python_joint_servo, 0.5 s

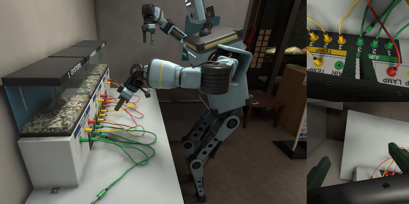R joints 145 51 -90 105 121 -109 36, 402 -257 377, -1 1 -100, -41 91 1, 110. L joints 121 64 -105 107 73 -57 40, 574 338 151, 53 -8 -84, 16 99 0, 8. Torso joints 457. Base. Camera 476 1118 545, -8 -90 -42, -100 8 3
right.servo_j([2.539, 0.886, -1.576, 1.835, 2.104, -1.911, 0.620])
right.gripper.move(0.110)
left.servo_j([2.112, 1.115, -1.829, 1.864, 1.268, -1.001, 0.701])
left.gripper.move(0.008)
torso.move(0.457)
base.move(0.000, 0.000, 0.000)

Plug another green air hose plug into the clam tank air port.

right.servo_j([2.540, 0.886, -1.576, 1.835, 2.105, -1.912, 0.621])
left.servo_j([1.994, 1.145, -1.844, 1.798, 1.162, -0.823, 0.670])
left.gripper.move(0.000)
